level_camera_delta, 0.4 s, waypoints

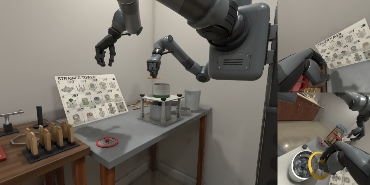R 98 43 976, -2 100 -4, -53 -4 -85, 3, tips 16 37 123, 25 62 125, 6 51 123, -14 43 56. L -161 -23 812, 1 100 -2, 93 -2 -36, 23, tips 17 -27 124, 25 -66 125, 6 -67 124, -13 -40 67. Base. Camera 312, 0 15 99, 100 0 0

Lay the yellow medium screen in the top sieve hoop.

R535522483488500508497t503510497i499488496m500501501r500500500 L501499500500500500499t500500500i500500500m500500500r500500499 B500500500
